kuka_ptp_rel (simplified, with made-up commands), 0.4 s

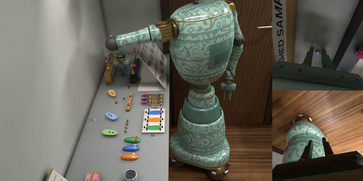R joints 6 36 -79 45 -81 27 -156, 52 -325 470, -23 30 -93, -80 -60 1, 30. L joints 86 61 -113 97 98 -69 21, 434 369 813, 0 1 -100, -61 -79 0, 26. Torso joints 341. Base. Camera -1175 1123 1866, 73 -38 -56, -53 -84 -11

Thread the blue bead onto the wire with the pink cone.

L: PTP_REL {A1 0.06, A2 0.15, A3 -0.02, A4 0.23, A5 -0.01, A6 -0.08, A7 0.09}
L: GRIP(0.0)
